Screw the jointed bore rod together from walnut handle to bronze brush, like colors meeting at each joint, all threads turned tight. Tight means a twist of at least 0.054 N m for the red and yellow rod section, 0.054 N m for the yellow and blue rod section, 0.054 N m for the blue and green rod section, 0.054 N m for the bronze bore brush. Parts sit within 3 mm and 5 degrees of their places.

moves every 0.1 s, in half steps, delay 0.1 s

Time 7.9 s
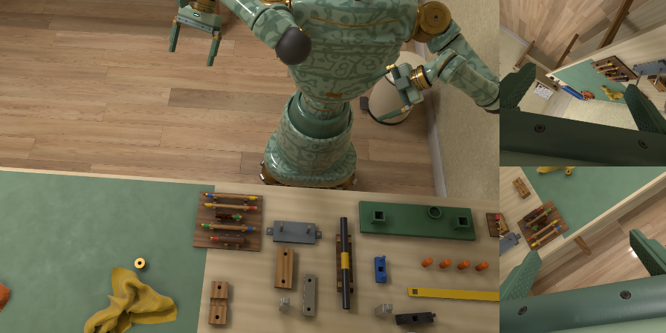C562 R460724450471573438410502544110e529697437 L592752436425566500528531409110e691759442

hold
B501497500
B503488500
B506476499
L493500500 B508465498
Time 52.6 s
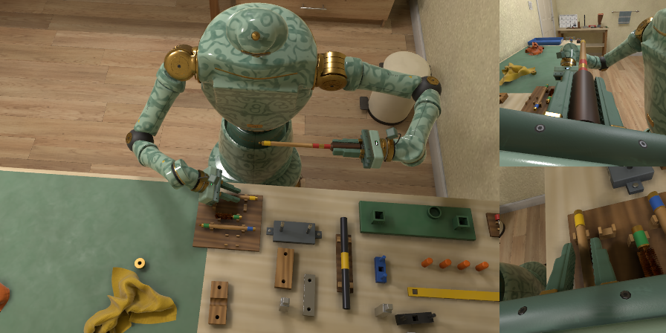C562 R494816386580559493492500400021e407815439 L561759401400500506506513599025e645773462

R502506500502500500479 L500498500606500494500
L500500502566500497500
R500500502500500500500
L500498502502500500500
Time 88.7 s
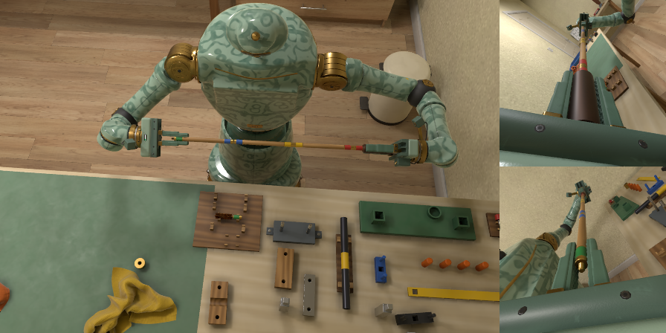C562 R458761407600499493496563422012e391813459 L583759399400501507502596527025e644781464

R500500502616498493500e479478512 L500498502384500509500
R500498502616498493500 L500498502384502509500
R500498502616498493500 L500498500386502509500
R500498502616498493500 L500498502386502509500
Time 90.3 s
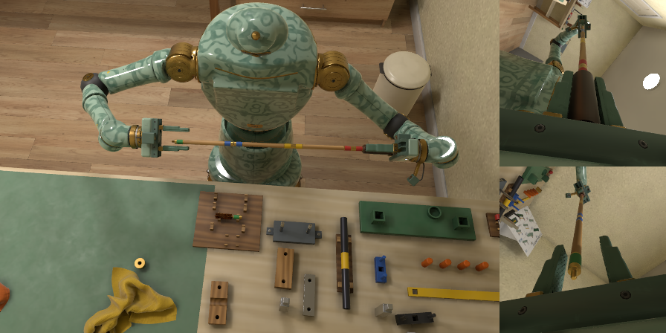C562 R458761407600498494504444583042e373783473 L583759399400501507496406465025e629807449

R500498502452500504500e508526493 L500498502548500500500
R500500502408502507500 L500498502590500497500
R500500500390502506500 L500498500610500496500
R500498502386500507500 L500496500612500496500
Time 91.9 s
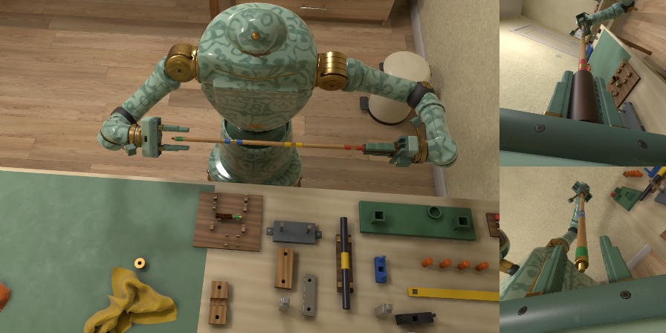C562 R458761407600499494495563422042e391813460 L583759399400501507502596527025e644783464

R500498500386502507500 L500496502612500496500
R500498502388502508500 L500496502612500496500
R500500502388500508500 L500498502612500496500
R500500500386500509500e519512489 L500498502612500496500
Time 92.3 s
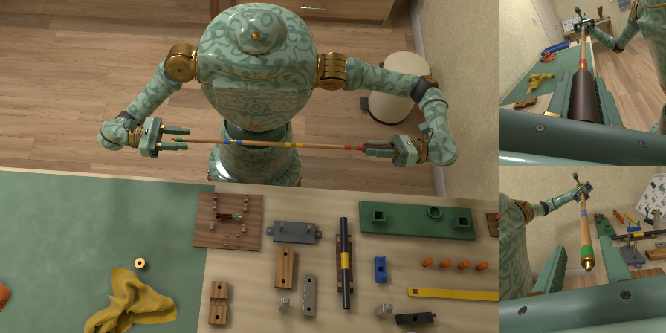C562 R458761407600499493493482402042e394816457 L583759399400501506506542591025e645777465

R500498502386500507500 L500498502612500496500
R500498502386500507500 L500498502614500495500
R500500500388502506500 L500498502614500495500
R498500500396502508500 L498498502606500496500
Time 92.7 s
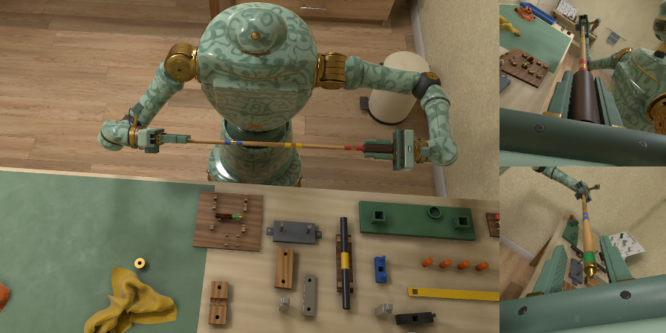C562 R458761407600499494496413450042e398818455 L583759399400501507506458591025e646774466

R498498502434500505500e508506493 L498498502564500497500
R500498502476500502500 L500498502522500500500
hold
hold
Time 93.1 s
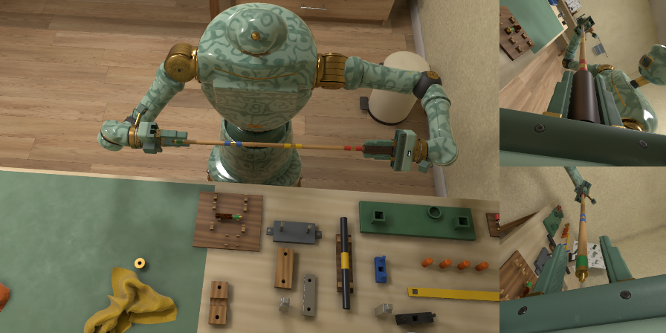C562 R458761407600499493498401488042e399819454 L583759399400502507503426567025e646772466

R500500498
R500504494500498498500
R497504492
R497504492500498500460
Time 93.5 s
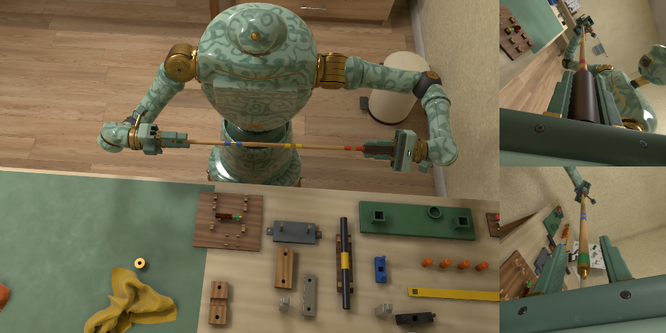C562 R458761406600498494497401488042e400819454 L583759399400502507503426567025e646773466

R500502496500498500460
R500500498500498500467
R500498500500500500500
R500498502508500499500 L500496502492500505500
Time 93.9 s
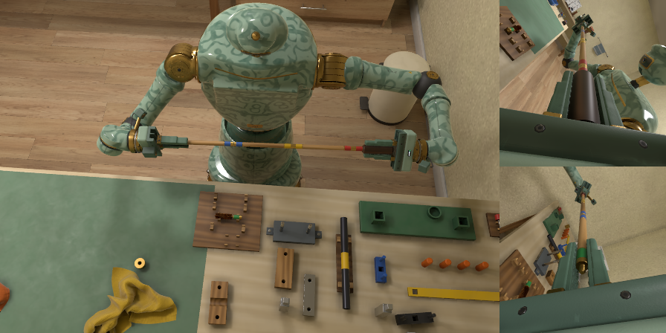C562 R458762405600498495498401488012e400819453 L583759399400502507503426567025e646773466

R500498506548500498500 L500496502450500506500
R501498508592500495500 L500498502408500509500
R501496510612500494500e491496509 L500498502388500510500
R501496508616500495500e489494509 L500498500384500511500e498510500
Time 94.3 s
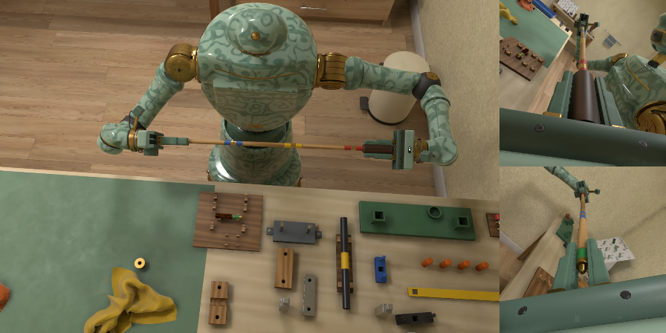C562 R458761406600498494495417444012e398818455 L583759399400502507506465593025e646774466

R501496508616500493500e485492511 L500498500384500511500
R501498508616500493500e483490513 L500496500384500511500
R500498506616498493500e483488511 L500496500384500511500
R500498504616498493500 L500498500384498511500
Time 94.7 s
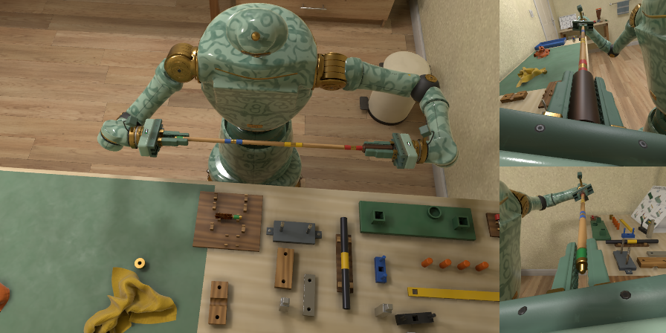C562 R458761407600498493493491401012e395817457 L583759399400501507507550586025e645776465

R500500502616498493500 L500498502384498511500
R500500502616498493500e483484509 L500496502384500511500
R500500502616498493500 L500498500384500511500
R500500502616498493500 L500498500384500511500
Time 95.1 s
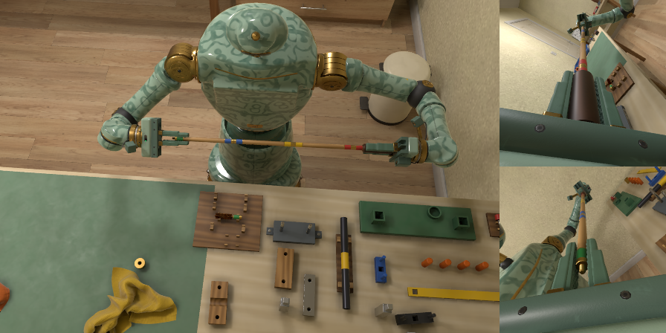C562 R458761407600498493496563422012e391814460 L583759399400501507503596527025e644782464

R500498502614498493500 L500498502386500511500
R500498502614496493500e477474512 L500498502386500511500
R500498502616496493500 L500498500384500509500
R500500502616498493500 L500498500384500509500
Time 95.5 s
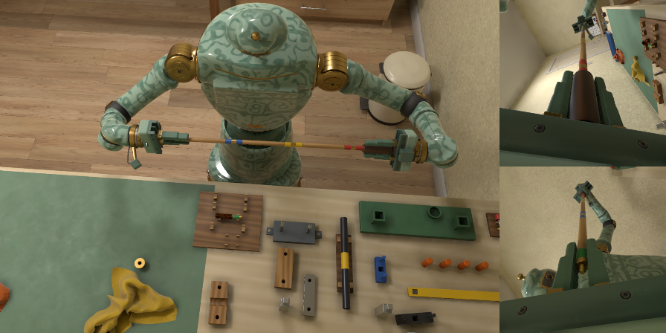C562 R458761407600499493502599510012e386809463 L583759399400501507496575434025e641791460

R500500502614498493500e475468516 L500498502386500509500
R500498502616496493500 L500498502384500509500
R500498502616498493500 L500498500384500511500
R500500504616498493500 L500498500386500509500
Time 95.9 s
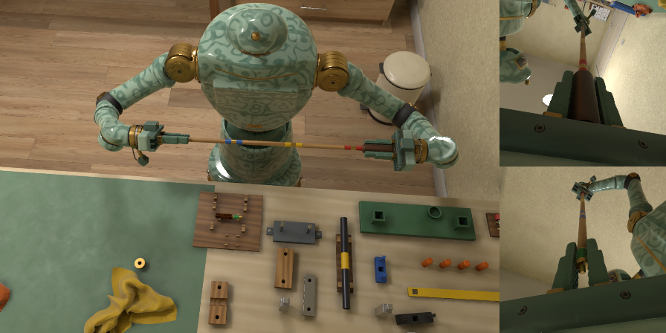C562 R458761407600498493506555583012e381801467 L583759399400501507493497400025e635800455

R502500504616496493500e477454516 L500498500384500509500
R502498502612496494500 L500498500386500511500
R500498502602498494500 L498498500396498510500
R500500504586498496500 L498498500414498508500
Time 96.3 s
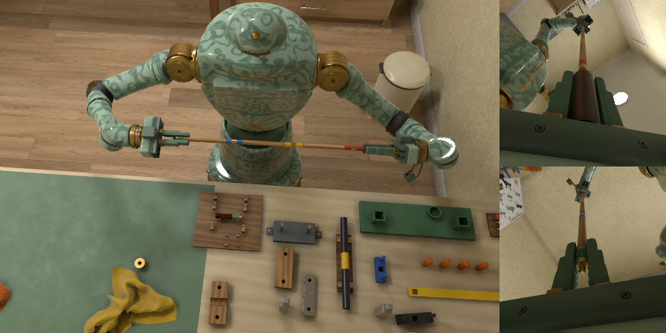C562 R458760407600498493506473596013e375790471 L583759399400501508494422437025e631805450

R500500504552496496500 L500498500448498506500
R502500502518498499500
hold
hold
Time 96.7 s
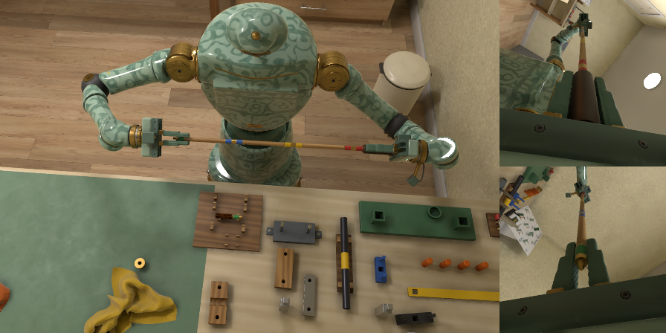C562 R458761407600499493505444583012e373784473 L583759399400502508495407464025e630806448

R500498502500498500524
hold
hold
R500500502
R498500502496500500500 L500498502504502502500
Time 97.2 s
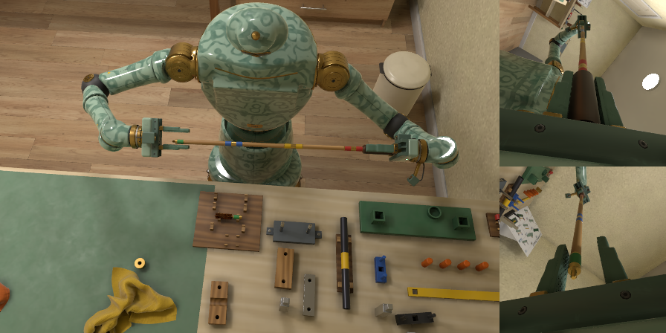C562 R458761407600499494505444583036e373784472 L583759399400501507496407465025e629806449

R488498503474500502500 L508498501528500500500
R476500502448500504491e504522506 L516496501558500500500
R474504498426500508500e512538497 L522496500584500498500
R477512490411500511500 L526498498600500496500
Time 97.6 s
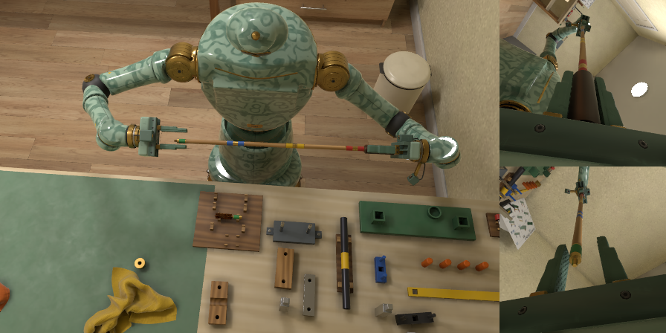C562 R456761407600499494505462592030e373786473 L585759399400501507495417445025e631805450

R492522479407498517500 L530498500606498496500
R508532467407496523500 L530498500608498496500
R517540459406492527500 L530498498608500494500
R521544456406488529500 L528498498608500494500
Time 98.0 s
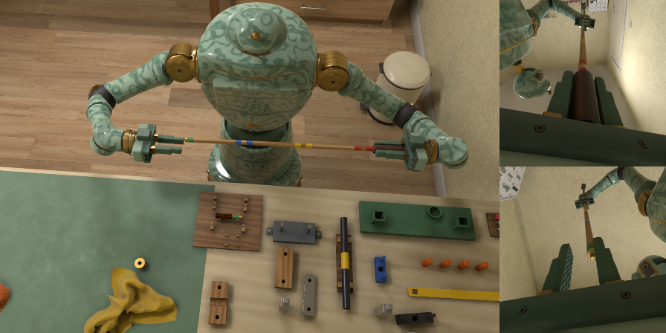C562 R454766403600507494504530595027e377794467 L591759399400500507493482402025e637798455

R523546454408486529500 L526498500608498496500
R525546454408482529500 L522498500608498496500
R523544454410478529500 L516498501608500496500
R521544454410474529500 L508498501610500494500
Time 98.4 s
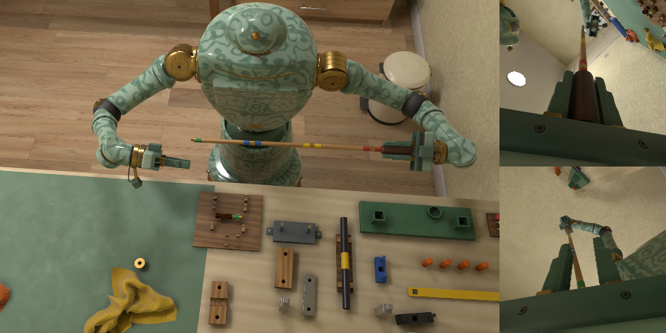C562 R459776392597525494482583552027e382797455 L597759398400500507495560420025e642788460

R521544454412470529500 L504498502608500494500
R523544454414466529500 L500498500608498496500
R523544454414462531500 L500498500610498496500
R523544456416458530500 L500498502608500496500
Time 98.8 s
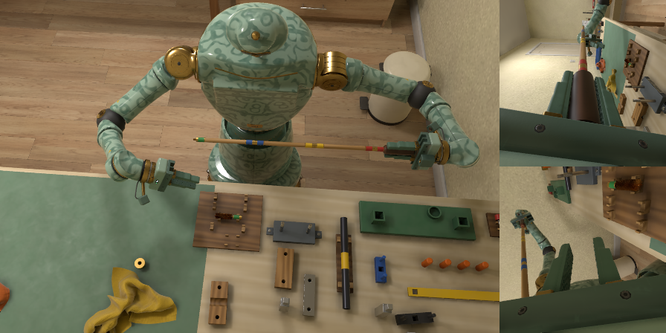C562 R464786382591541494458589484027e387796444 L598759398400500506500600491025e644780463

R523542458420456526500 L500498502608500496500
R525540462426456524500 L500498502608500496500
R534538473435458519500 L500498502610500496500
R541534485443462512500 L500498502610500496500
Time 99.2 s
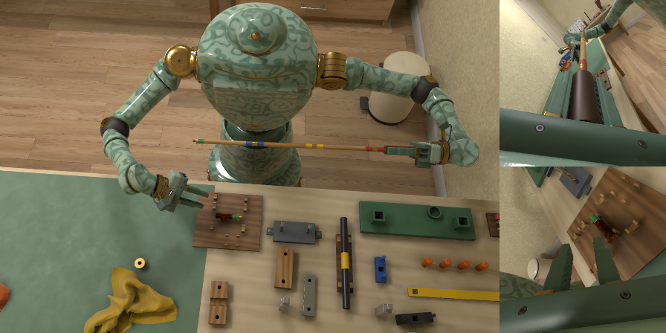C562 R469796372583556494459552425027e392793435 L598759398400501506505574567025e645776465

R545530491448466508500 L500498502608500496500
R548528496454468505500 L498496502608500496500
R544524499460472503500e523522488 L498496502610500496500
R534518499470478502500 L500498502602500496500
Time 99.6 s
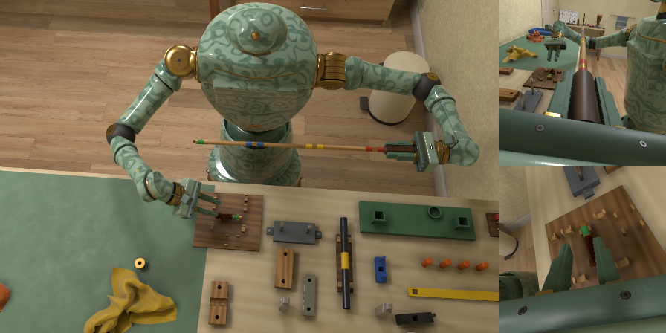C562 R479803370580559493481514403027e398795431 L598759398400501506506500600025e646773465

R518508501484488501500 L500498502562500499500
L500498502522500500500
hold
hold
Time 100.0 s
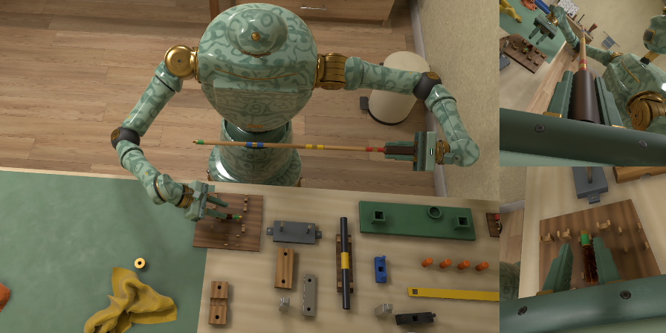C562 R484806369580559493492500400027e400797429 L598759398400501507505452588025e646772465

R508520499500500498500 L500498502536500501500
R514538499 L500496502574500498500
R516542499 L500496502586500498500
R514534501 L498498502580500498500
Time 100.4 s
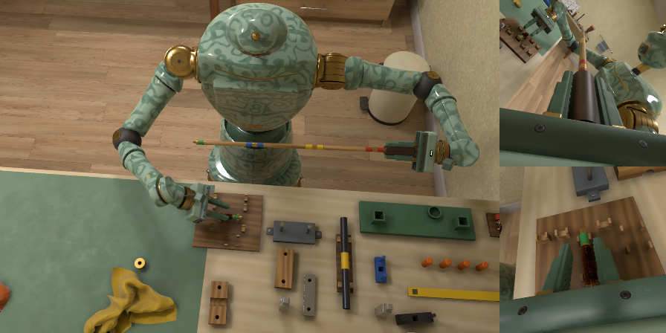C562 R485810369581559493492500400027e401800430 L598759398400501507504430571025e646772465

R510526501 L498498502550500500500
R508518499 L500496502518500501500
R504512502
R502506502500500500473
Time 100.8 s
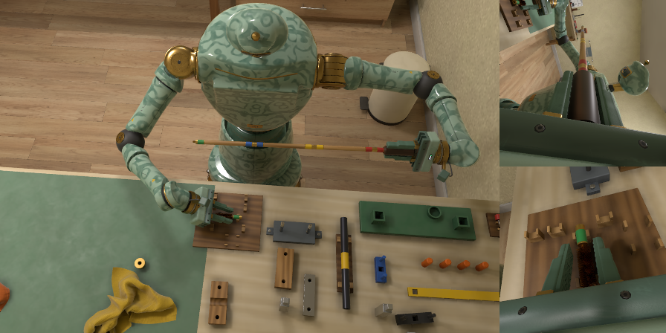C562 R488817369581559493492500400027e403802430 L598759398400502507501408538025e646771465

hold
hold
hold
hold
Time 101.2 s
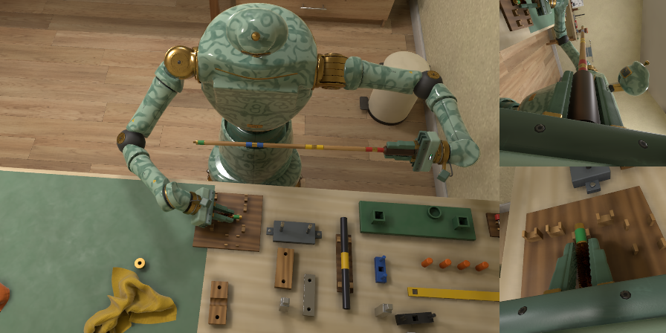C562 R488818369581559494492500400016e403803430 L598759398400502507501408538025e646771465

hold
R496484502 L500498502
R490468505
R471456514
R450450526
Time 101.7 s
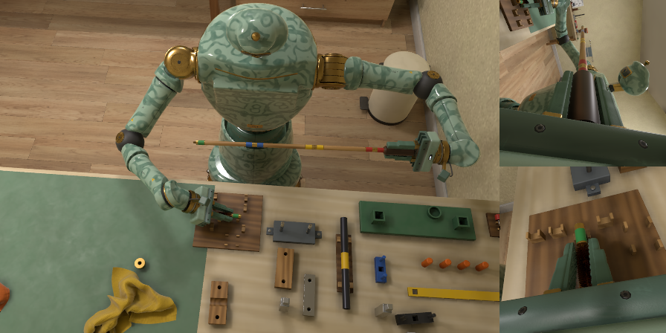C562 R487814369581559493492500400016e402801430 L598759398400502507501408539025e646771465

R426452536500498498500
R411454541
R403456543
R403454545
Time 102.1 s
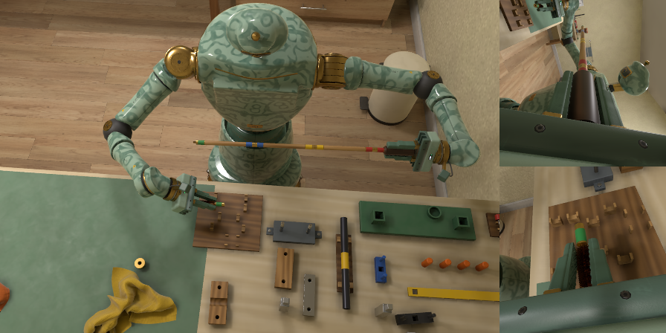C562 R472804376581558493492499400016e391796438 L598759398400502507501408539025e646771465

R409452549500496498500
R420446550
R442436555
R466424561
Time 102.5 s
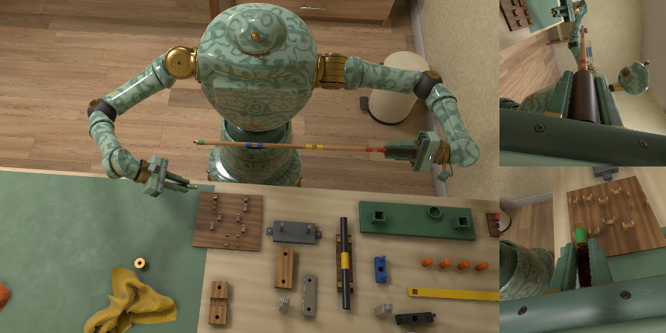C562 R454795385582557494493499400016e379787452 L598759398400502507501408539025e646771465

R489414565
R501410566
R508416558
R513428543
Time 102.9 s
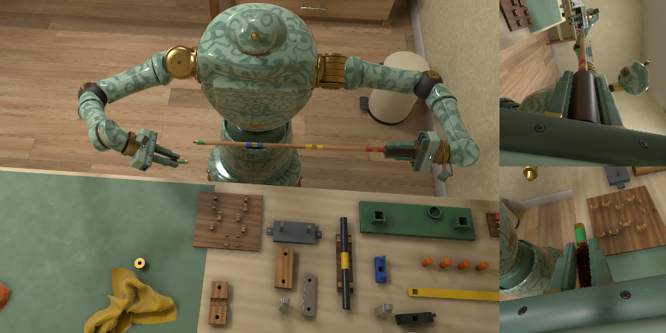C562 R448775400582557494493499400016e374778460 L598759398400502507501408539025e646771465

R514448525
R515466511
R510482503
hold
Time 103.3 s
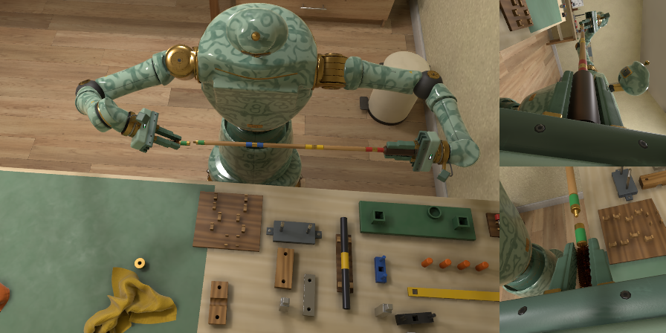C562 R451764406582557494493500400016e374775458 L598759398400502507501408539025e646771465

hold
hold
R502498500
R504496500
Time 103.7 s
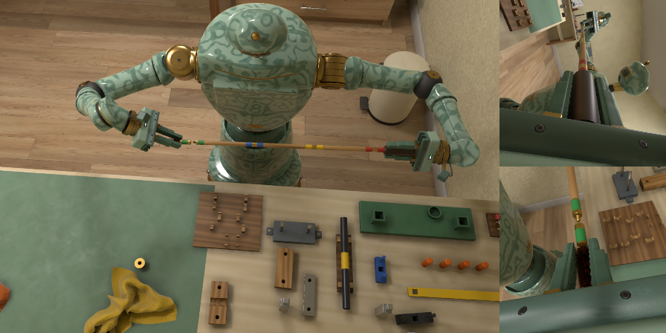C562 R452763406582557494494500400016e374775457 L598759398400502507501408539025e646771465

R506498502500500498500
R506498502
R506498502
R508500501
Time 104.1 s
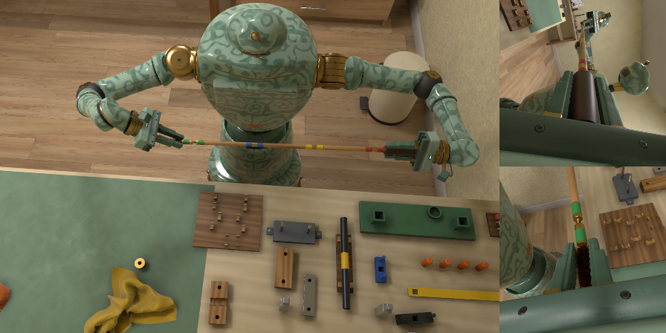C562 R453763406583556494494500400016e375775456 L598759398400502507501408539025e646771465

R510500501
R508498501
R506498500
L498498502492500503500
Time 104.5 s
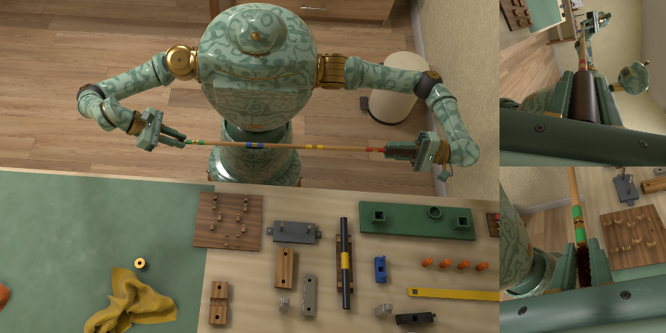C562 R455763406582556495494500400016e375776455 L598759398400502507501408539025e646771465

L498498502450500506500
L498498502406500509500e500502502
Re504506496 L498498502388500510500
R502500502 L496496502384500511500
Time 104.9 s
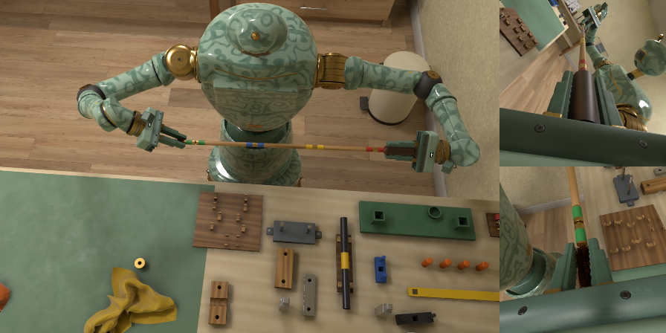C562 R455762405582556495494500400016e375776454 L598759398400502507504435576025e646771465

L496496500382500511500
L498496500382502511500
L498498502384502511500
L498498502384500511500
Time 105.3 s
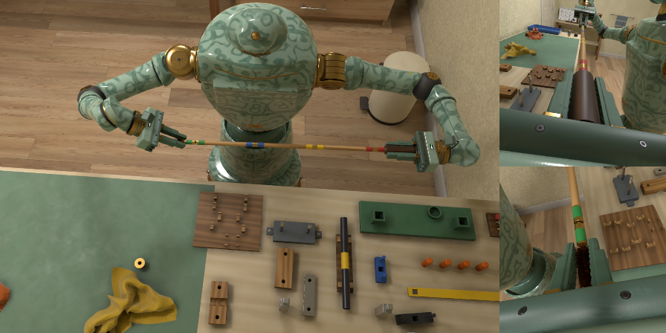C562 R455762405583556495494499400016e376777454 L598759398400502507507518598025e646773465

L498498502384502511500
L496496502382502511500e498514498
L496496502382502511500
L498498502384502511500
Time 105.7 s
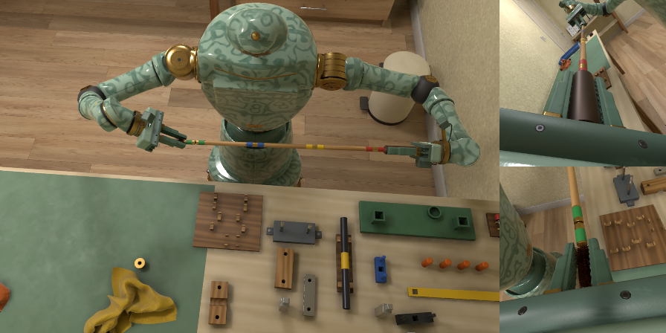C562 R455762405582556495494500400016e376777454 L598759398400502506505587549025e645776464

L498498502384502511500
L498498504382502511500
L498498504384502511500
L498496502384502511500
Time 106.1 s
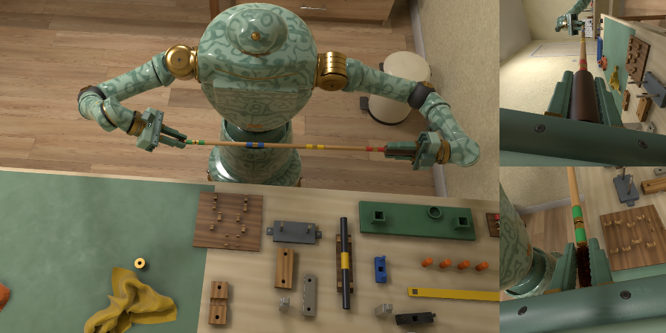C562 R455763405582556495494500400016e376777454 L598759398400501506499593463025e644782463

L498498502384502511500
L498498502384502511500
L498498502384502511500
L498498502386502511500
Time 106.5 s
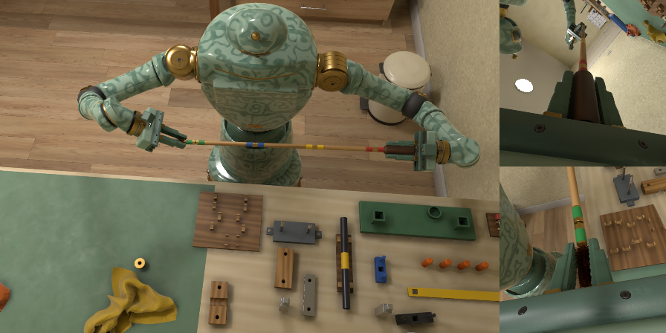C562 R455763405582556495494500400016e376777454 L598759398400501506495541409025e641790459

L498498502386502511500
L498498502384502509500
R498500502 L498496502384502509500
R496498502 L498498500392502510500
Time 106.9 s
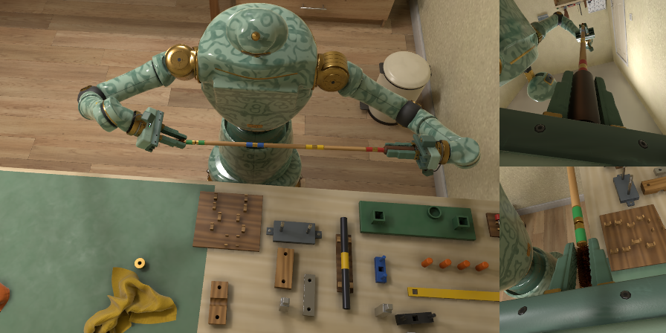C562 R455763405582556495494500400016e376777454 L598759398400501507494446416025e637796454

L498498500432502507500
hold
hold
hold
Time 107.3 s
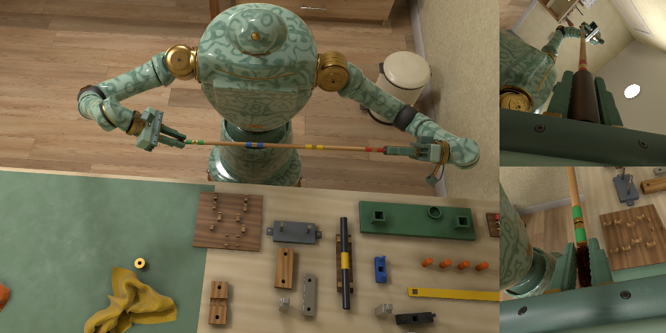C562 R455762406582556494494500400016e376777454 L598759398400502507495417444025e635798452

R498500500500500500530
hold
hold
hold
R500498502498500496500 L500498502526500502500
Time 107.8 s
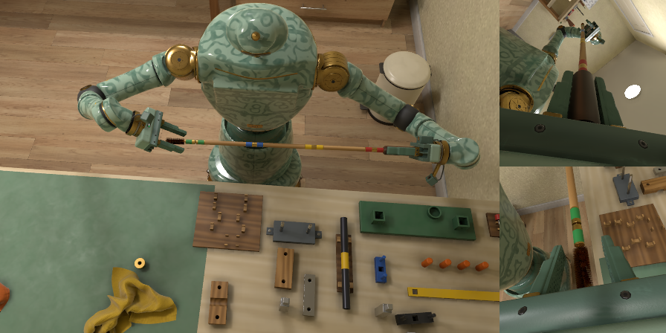C562 R454763405582556495494500400046e376777454 L598759398400502507494417444025e636798452

R498498504495498490500 L500498502572498499500
R496498506493496484500 L500496502604498498500
R496498506491494481500 L500496502614500497500
R496498506486494479500 L500498500614500497500
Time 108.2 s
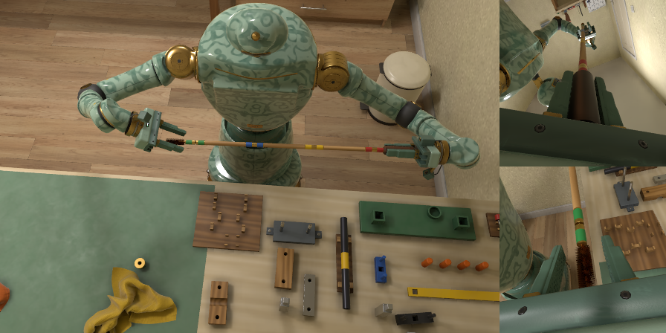C562 R454762406586550494495497400046e375778458 L598759398400502507493452412025e637796454

R494498506482494477500 L500498500614498495500
R494498506478492478500 L500496502616498495500
R496498504470490480500 L500496502616500495500
R498498504463488483500 L500498502616500495500
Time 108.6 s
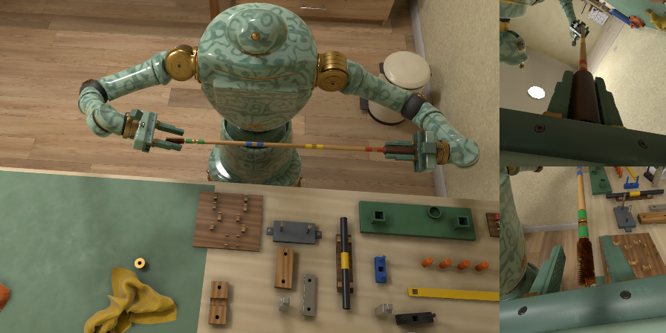C562 R453762407594535493499484401046e374782465 L598759398400501507494537407025e641790459

R498498502455488485500 L500498502614498495500
R500498502447488488500 L500498500614498495500
R500498502443488490500 L500498500614500497500
R500498502441488490500 L500498502616500497500
